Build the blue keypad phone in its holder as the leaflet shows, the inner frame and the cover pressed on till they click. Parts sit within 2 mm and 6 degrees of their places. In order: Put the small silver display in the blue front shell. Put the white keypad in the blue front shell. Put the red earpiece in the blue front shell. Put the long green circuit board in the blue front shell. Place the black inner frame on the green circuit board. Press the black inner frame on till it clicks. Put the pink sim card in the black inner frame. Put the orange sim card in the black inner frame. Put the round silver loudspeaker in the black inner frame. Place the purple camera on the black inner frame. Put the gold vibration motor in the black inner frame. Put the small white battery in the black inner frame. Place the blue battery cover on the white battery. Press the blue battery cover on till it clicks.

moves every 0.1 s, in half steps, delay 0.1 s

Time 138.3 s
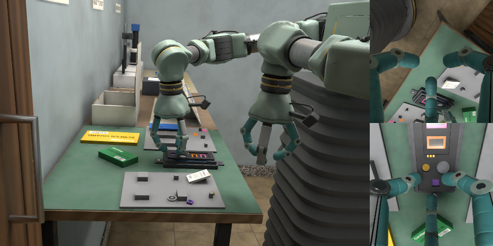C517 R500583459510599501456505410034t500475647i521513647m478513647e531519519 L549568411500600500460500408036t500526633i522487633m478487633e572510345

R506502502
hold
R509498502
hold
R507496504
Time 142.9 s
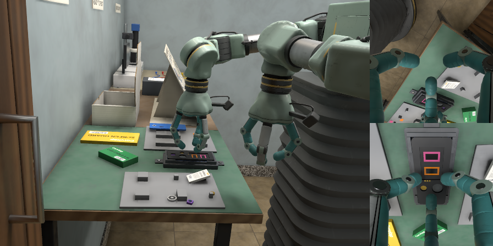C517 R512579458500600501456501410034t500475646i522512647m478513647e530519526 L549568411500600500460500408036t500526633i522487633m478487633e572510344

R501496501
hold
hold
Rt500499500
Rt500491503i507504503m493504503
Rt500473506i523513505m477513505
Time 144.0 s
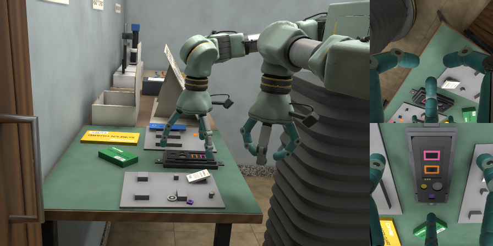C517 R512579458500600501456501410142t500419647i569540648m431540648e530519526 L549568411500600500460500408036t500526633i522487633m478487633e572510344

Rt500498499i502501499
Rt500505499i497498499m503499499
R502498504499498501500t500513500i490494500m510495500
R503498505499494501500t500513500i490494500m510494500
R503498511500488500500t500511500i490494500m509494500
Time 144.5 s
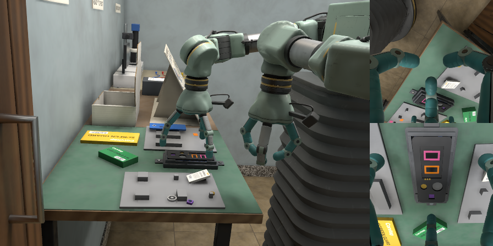C517 R512579458500600500458500409125t500430647i561535647m439535647e530519526 L549568411500600500460500408036t500526633i522487633m478487633e572510344

R505498515500482500500t500506500i491495500m509494500
R507498519500474500500t500505500i491495500m509495500
R508500524500466500500t500504500i491494500m509495500
R509500529500458500500t500506500i491494500m509495500
R509500535500450500500t500507500i491494500m509495500
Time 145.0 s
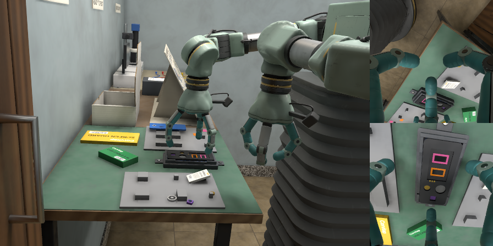C517 R513579462500600500474500403102t500438647i549528647m451528647e530518530 L549568411500600500460500408036t500526633i522487633m478487633e572510344

R509500541500442500500t500508500i490495500m510495500
R511502545500436500500t500508500i490495498m510494498
R511502550500428500500t500508500i490494494m510494494
R512502553500424500500t500508500i490494490m510494490
R513502554500420500500t500508500i489494488m511494488
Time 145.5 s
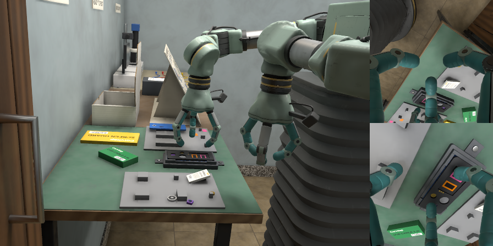C517 R514580471500600500524500403067t500451647i532518640m468519640e531515538 L549568411500600500460500408036t500526633i522487633m478487633e572510344

R513502554500418500500t500511494i490495491m510494491
R515504556500416500500t500512490i491495495m509495495
R515502556500416500500t500512488i491495498m509495498
R513502557500416500500t500512490i495497499m505497499
R513502557501418499500t500509495i496497500m505497500
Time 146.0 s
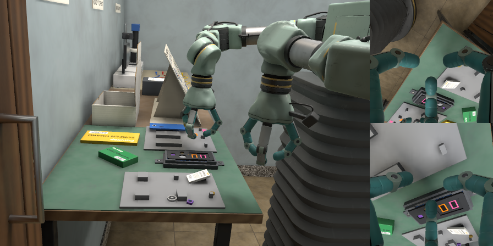C517 R517581481499600500569500427038t500468635i520512633m479512633e532511549 L549568411500600500460500408036t500526633i522487633m478487633e572510344

R513502557501418499500t500507498
R515502556500418500500t500505499i498499500m502499500
R513504554500416500500t500505500
R513502554500416500500t500505500
R513502554500416500500
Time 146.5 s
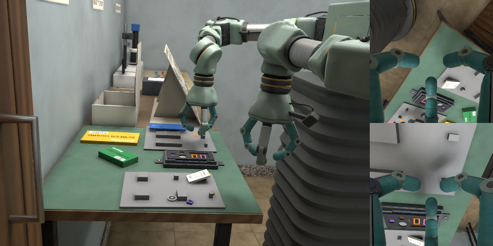C517 R519582493500600500598500482027t500478633i518511633m482511633e535506558 L549568411500600500460500408036t500526633i522487633m478487633e572510344

R515502556500418500500
R513502557500418500500
R515504556500418500500
R513504554500416500500
R513504554500416500500
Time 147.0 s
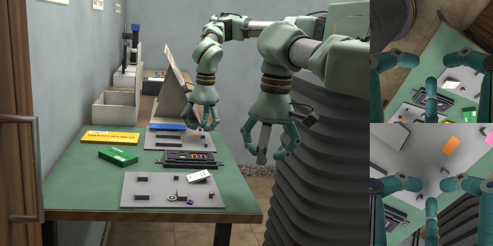C517 R521583503500600500595500532026t500479633i518511633m482511633e539502567 L549568411500600500460500408036t500526633i522487633m478487633e572510344

R513502554500416500500
R513502554500416500500
R513502554500418500500
R515502556500418500500
R513502552500420500500
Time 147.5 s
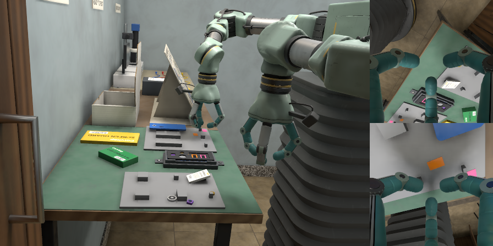C517 R524584514500600500558500582026t500479633i518511633m482511633e544498576 L549568411500600500460500408036t500526633i522487633m478487633e572510344

R513502549500424500500
R511502545500432500500
R511502539500438500500
R509500535501448501500
R509500529501454501500
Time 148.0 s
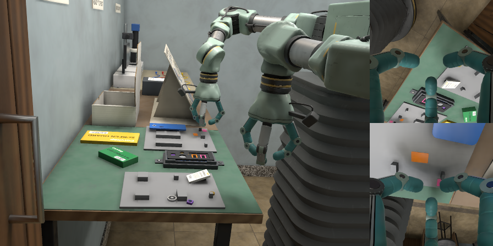C517 R525585523500600500517500599026t500479633i518511633m482511633e549496582 L549568411500600500460500408036t500526633i522487633m478487633e572510344

R507500525500464500500
R507500519500470500500
R505498515500480500500
R503498508500486500500
R503498505500492500500
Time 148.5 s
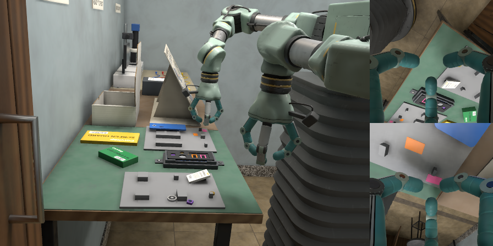C517 R526585526500600500500500600026t500479633i518511633m482511633e551495584 L549568411500600500460500408036t500526633i522487633m478487633e572510344

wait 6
R501498499
hold
hold
R503506500
R504514498
R504522498
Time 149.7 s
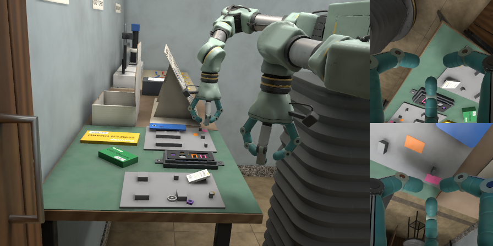C517 R526585526500600500498500600026t500479633i518511633m482511633e551495584 L549568411500600500460500408036t500526633i522487633m478487633e572510344

R501526499
R501528499
R501528499
R501522499e491512489
R503514500e492504491
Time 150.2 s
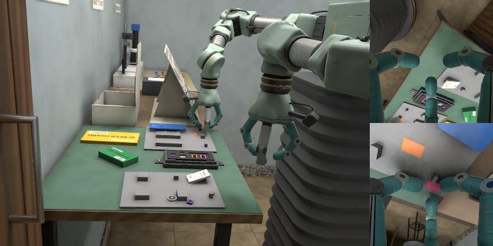C517 R526591526500600500498500600026t500479633i518511633m482511633e550499583 L549568411500600500460500408036t500526633i522487633m478487633e572510344

R501506501
hold
hold
Rt500503500i497498500m503498500
Rt500504500i496497500m504497500
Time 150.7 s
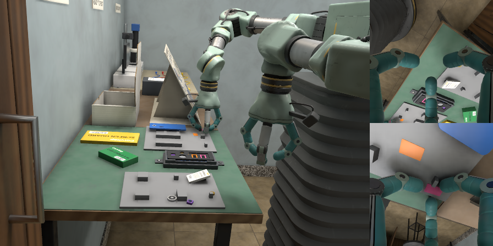C517 R526592526500600500498500600026t500479633i518511632m482510632e550498583 L549568411500600500460500408036t500526633i522487633m478487633e572511344

hold
Rt500501500i499499500m501500500
Rt500501499i497498499m503499499
Rt500503498i496498497m505498497
hold
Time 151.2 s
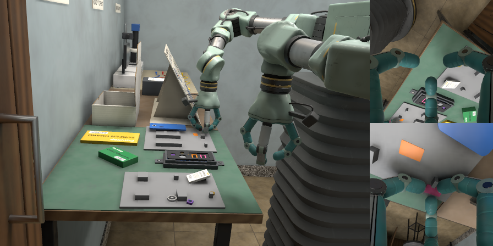C517 R526592526500600500498500600018t500483632i514508632m486508632e550498583 L549568411500600500460500408036t500526633i522487633m478487633e572511344

R503500500i496498498m504498498
hold
hold
hold
hold
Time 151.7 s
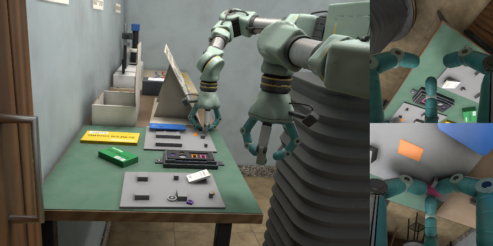C517 R526592526500600500498500600016t500485631i514507631m486507632e550498583 L549568411500600500460500408036t500526633i522487633m478487633e572511344

R503494500
R503488500
R503476500
R503466497
R502458489
R500454473
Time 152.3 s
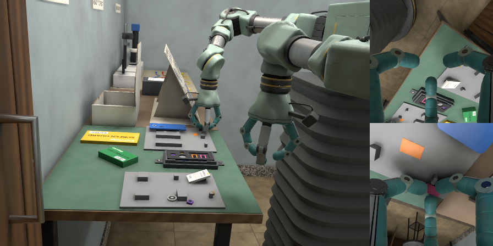C517 R526589526500600500498500600015t500485631i514506632m486507632e550496583 L549568411500600500460500408036t500526633i522487633m478487633e572511344

R497456441
R493460408501498501500
R493470376
R490480357500496500500
R491488348
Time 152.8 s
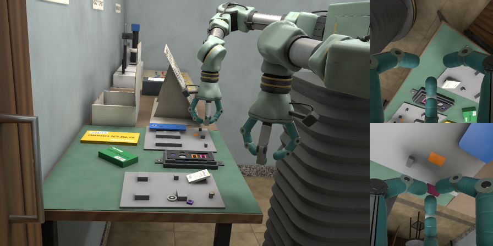C517 R525582511500600500497500600015t500485631i514506632m486507632e541493570 L549568411500600500460500408036t500526633i522487633m478487633e572511344

R491494345500496500500
R491496345
R491498348499496501500
R491496353499496501500
R492496364
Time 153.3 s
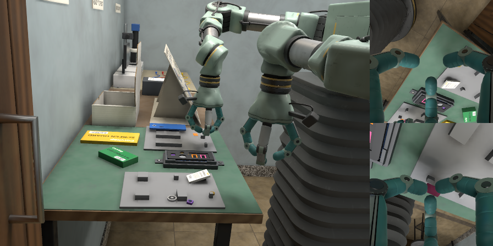C517 R522581480500600501495499600015t500485631i514506632m486507632e530495542 L549568411500600500460500408036t500526633i522487633m478487633e572511344

R495498394
R497498425499498501500
R498498460
hold
hold
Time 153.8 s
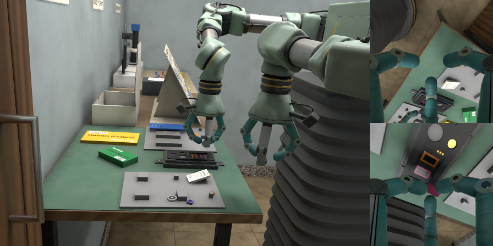C517 R521581462500600501493499600015t500485631i514506632m486507632e529497527 L549568410500600500460500408036t500526633i522487633m478487633e572511345

hold
hold
hold
hold
hold
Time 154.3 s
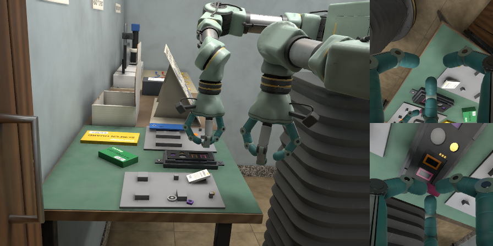C517 R521581462499600500493500600015t500485631i514506632m486507632e529497527 L549568411500600500460500408036t500526633i522487633m478487633e572511344

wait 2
R501504499
R501510493500502500500
R502518486500504500500
R502524480500506500500
R502524483
R501522487
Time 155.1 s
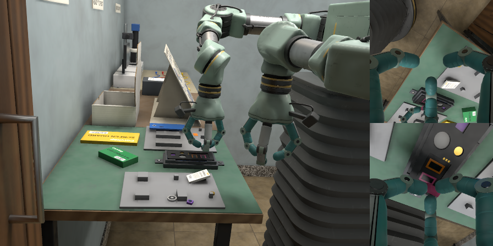C517 R521584459500600500495500600015t500485631i514506632m486507632e528500524 L549568411500600500460500408036t500526633i522487633m478487633e572511344

R502516494
R503512500
hold
hold
hold
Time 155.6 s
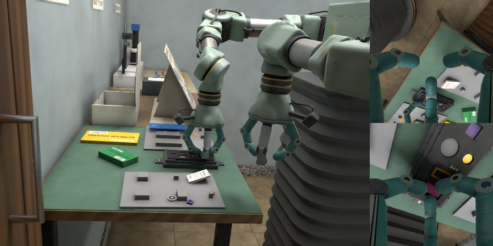C517 R521588458500600500496500600015t500485631i514506632m486507632e528502523 L549568411500600500460500408036t500526633i522487633m478487633e572511345

R501498501
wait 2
Ri497500498
Rt500497501i500502499m501501499
Rt500495502i503503501m497503501
Rt500494502i504504501m496504501
hold
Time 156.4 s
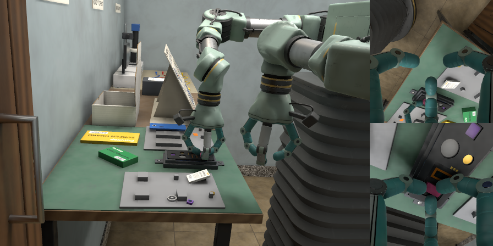C517 R520588458499600500496500600020t500482632i515508632m485508632e528502523 L549568411500600500460500408036t500526633i522487633m478487633e572511345

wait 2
Rm499501500
R503494503
R503488503
R503478503
R503468505
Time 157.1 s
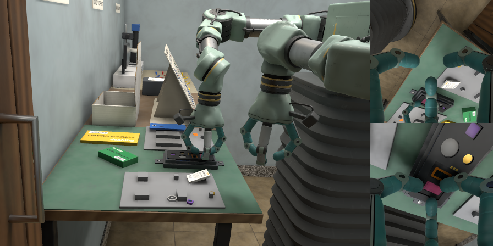C517 R521587458499600500496500600027t500479633i518511632m482511632e528501523 L549568411500600500460500408036t500526633i522487633m478487633e572511344

R506464508499500499500m500499500
R509466511
R509474511
hold
hold
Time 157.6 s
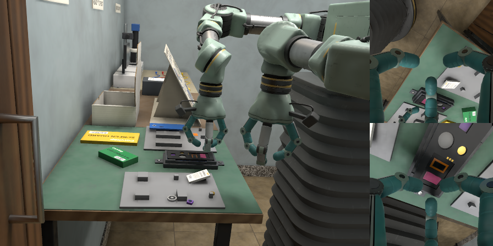C517 R521581459500600500496500600027t500479633i518511632m481510632e529497525 L549568411500600500460500408036t500526633i522487633m478487633e572511344

hold
hold
Rt500498502i502501502m498502502
Rt500485511i513507511m487508511
Rt500463516i532519516m468519516
Rt500448512i546526512m455526512
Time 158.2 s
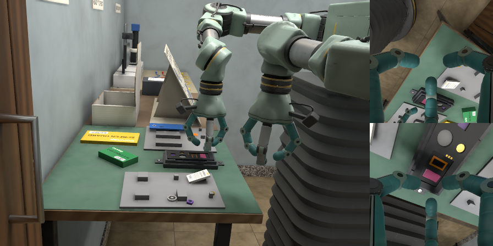C517 R522581459500600500496500600055t500464643i530517643m470517643e529497525 L549568411500600500460500408036t500526633i522487633m478487633e572511344

Rt500458504i541524504m459524504
Rt500472498
hold
hold
hold
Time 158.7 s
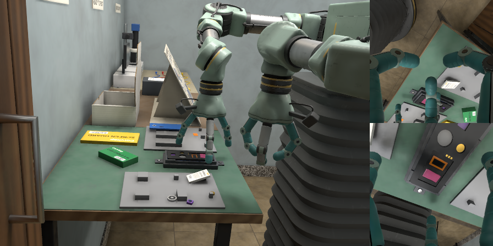C517 R522581459500600500496500600142t500418647i571541647m429541647e529497525 L549568411500600500460500408036t500526633i522487633m478487633e572511344

R511496497499500499500t500506500i496498500m504497500
R523494489498500496500t500506500
R540490476497500492500
R552486469495500490500t500503499i497498499m503498499
R559484464495500490500i497498499m503498499
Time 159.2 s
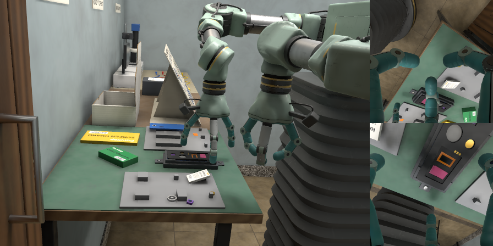C517 R526580456503600498496502600137t500424647i566538647m434538647e528498524 L549568411500600500460500408036t500526633i522487633m478487633e572511344

R560484462495500490500t500503500
R553486467495502490500t500510502i487492503m514492503
R542490473t500501500i499500500m501500500
R527498484497500495500t500508502i487493502m513493502
R514508494t500496499i505503498m494504498
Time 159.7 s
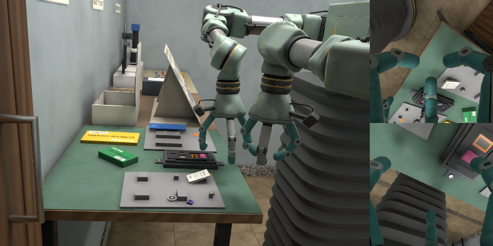C517 R536578450509600496497505600120t500430647i558534648m442533648e529499519 L549568411500600500460500408036t500526633i522487633m478487633e572511345

R506518500
R503522503
R503520503m496502499
R503514503i502501500
R503508500
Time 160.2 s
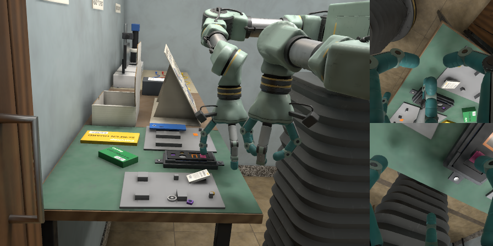C517 R536582449510599495496505600129t500427647i562536646m437536646e529502519 L549568411500600500460500408036t500526633i522487633m478487633e572511345

hold
hold
R503498500
hold
R503498500
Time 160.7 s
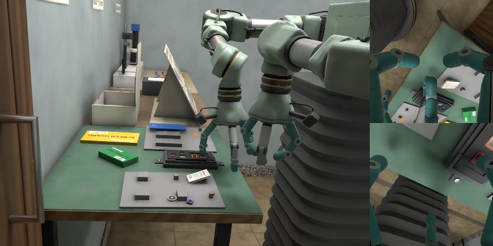C517 R537583449510599495496505600130t500427647i564537647m437536646e529502519 L549568411500600500460500408036t500526633i522487633m478487633e572511345

R503498500
hold
R506498500
Ri499499500
hold
hold
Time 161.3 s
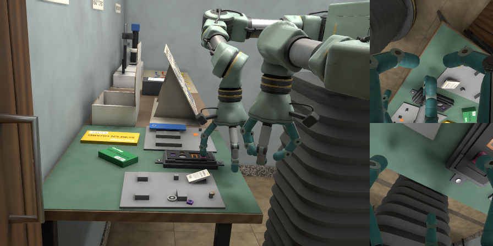C517 R537583448510599495496505600130t500427647i563536647m437536646e529502518 L549568411500600500460500408036t500526633i522487633m478487633e572511345

R501494501
R501490501
R500484503
R498478506
R485478514500500503500i501500500
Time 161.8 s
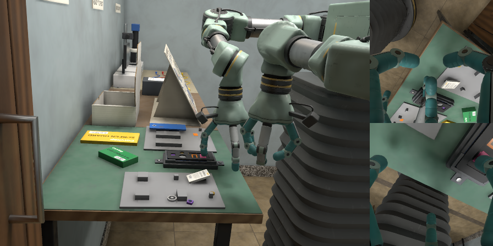C517 R537581448510599495496505600130t500427647i563536647m437536646e529501518 L549568411500600500460500408036t500526633i522487633m478487633e572511345

R473478521503500505500
R458484532503500508500
R448488537505500510500
R442490542505500510500
R443490540505500510500
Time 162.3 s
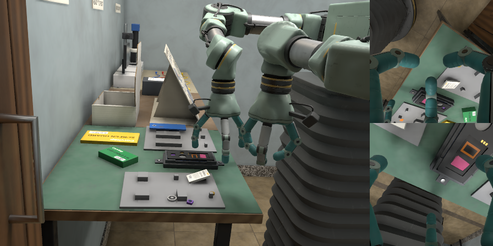C517 R527578455504600498496502600130t500427647i563536647m437536646e529497522 L549568411500600500460500408036t500526633i522487633m478487633e572511345

R452492535505500510500
R462494528
hold
R491496510
hold
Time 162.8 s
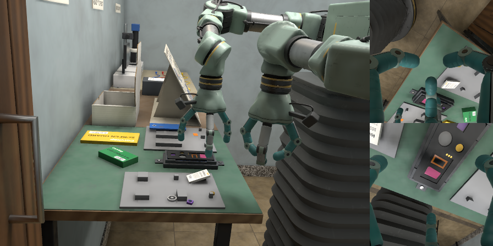C517 R521577459501600500496500600130t500427647i563536647m437536646e529495525 L549568411500600500460500408036t500526633i522487633m478487633e572511344

hold
hold
R513498498
R524498492499500499500
R542500486497500495500
R555500480495500490500
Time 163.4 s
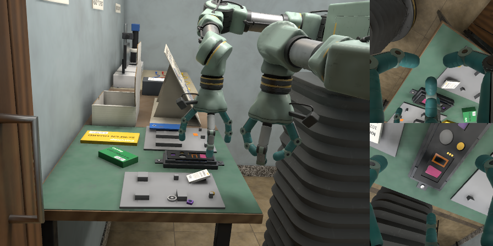C517 R523577458501600499496501600130t500427647i563536647m437536646e529495525 L549568411500600500460500408036t500526633i522487633m478487633e572511344

R564500476494500489500
R567498476494500489500
R558498480
R547500486495500493500
R529506491
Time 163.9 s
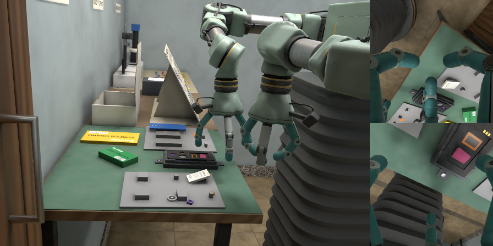C517 R535578453508600496496504600130t500427647i563536647m437536646e529498523 L549568411500600500460500408036t500526633i522487633m478487633e572511345

R515512498
R506518500
R503522503
R501520501
R503516503
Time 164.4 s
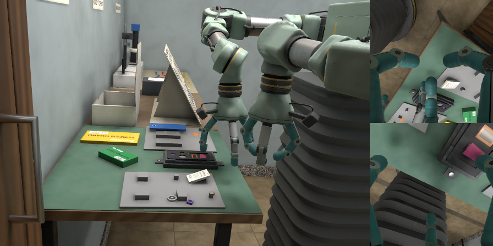C517 R537582452509599495496506600130t500427647i563536647m437536646e528501522 L549568411500600500460500408036t500526633i522487633m478487633e572511345

R501508501
hold
R500498503
R500498503
hold
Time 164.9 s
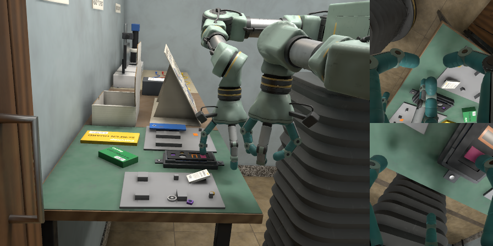C517 R537583452509599495496506600130t500427647i564536647m437536646e528502522 L549568411500600500460500408036t500526633i522487633m478487633e572511345

R500498503
R500498503
hold
R499496504
hold
R497496503
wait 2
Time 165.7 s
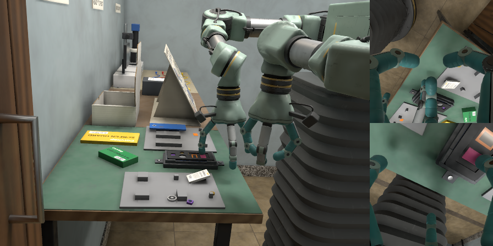C517 R536583453509599495496506600130t500427647i563536647m437536646e528502522 L549568411500600500460500408036t500526633i522487633m478487633e572511345

R501498501
R501498501
R500498503
R500498503
hold
R501494501
R501490501
R500482503
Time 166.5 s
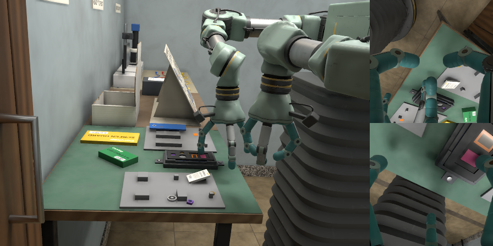C517 R535582453509599495496506600130t500427647i563536647m437536646e528501522 L549568411500600500460500408036t500526633i522487633m478487633e572511345

R496478504501500501500
R479476511503500503500
R461478519505500507500
R445482526505500510500
R438486531505500512500
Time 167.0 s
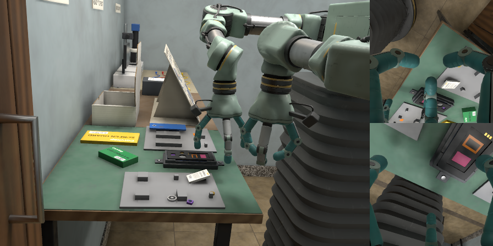C517 R530579455506600497496503600130t500427647i563536647m437536646e529497523 L549568411500600500460500408036t500526633i522487633m478487633e572511345

R442488529505500512500
R451492526505500510500
R468492515505500507500
R484496509
hold
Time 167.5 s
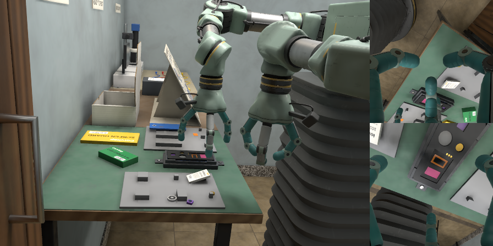C517 R521577459500600500496500600130t500427647i563536647m437536646e529494525 L549568411500600500460500408036t500526633i522487633m478487633e572511344

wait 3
Rt500499500i501501500m499501500
Rt500496500i503503500m496502500
Rt500493500i506504500m494504500
Rt500492500i506504500m494504500
Rt500495500
Rm498501500
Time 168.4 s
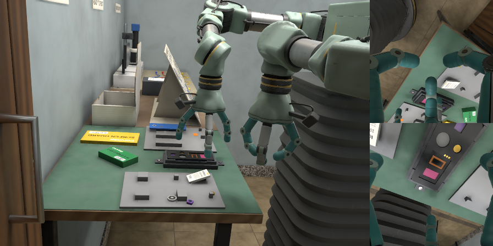C517 R521577459500600500496500600142t500419647i570541646m430540646e529494525 L549568411500600500460500408036t500526633i522487633m478487633e572511344

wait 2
Rt500505500i496497500m505497500
R502498504t500512500i489494500m511493500
R502498510499496501500t500512500i490494500m511494500
R502498513499494501500t500510500i490494500m510494500
R501498517500492500500t500506500i490494500m510494500
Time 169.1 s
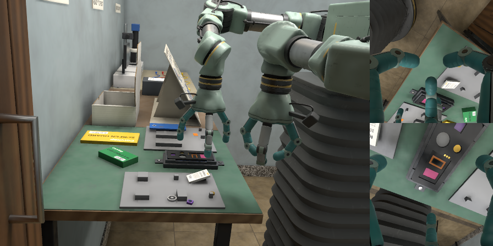C517 R521578459500600500495500600124t500430647i561535647m440535647e529494526 L549568411500600500460500408036t500526633i522487633m478487633e572511345

R501500520500490500500t500505500i490494500m511494500
R501500525500488500500t500505500i490494500m511494500
R500502530500484500500t500506500i490494500m511494500
R501502535500482500500t500508500i490494500m511494500
R501502538500480500500t500508500i490494500m510494498
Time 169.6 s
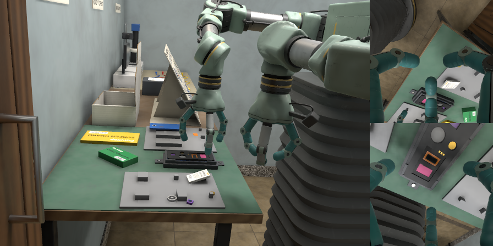C517 R520578464500600500486500599093t500440647i545526647m456525647e529494529 L549568411500600500460500408036t500526633i522487633m478487633e572511344

R501502541500478500500t500509499i490494495m510494493
R500502543500476500500t500509500i490494492m510494490
R500502545500474500500t500509500i489494487m511494488
R500504548500474500500t500512496i490494490m510494492
R500504548500474500500t500512492i490495493m510494495
